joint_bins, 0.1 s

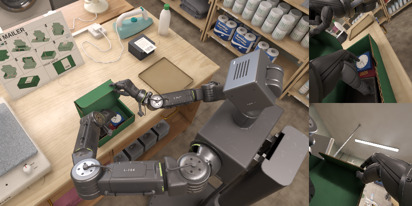R joints 33 19 -62 96 -78 -38 116, 574 58 1041, 83 48 -29, 32 2 95, 0, tips 15 40 101, 12 60 107, 5 38 52, -9 36 47, -18 35 43. L joints 80 47 -107 90 117 -33 -52, 519 136 897, 2 -7 -100, -27 96 -7, 56, tips 14 8 103, 13 -85 105, 5 -37 62, -8 -34 55, -18 -33 50. Torso joints 777. Base. Camera 49 502 1945, 31 -47 -83, -76 -65 9

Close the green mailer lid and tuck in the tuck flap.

128 128 128 128 128 128 128 0 128 128 128 128 128 128 128 128 128 128 128 128 128 128 128 128 128 128 128 128 128 128 132 128 128 128 128 128 128 128 128 128 128 128 128 128 128 128 128 128 128 128
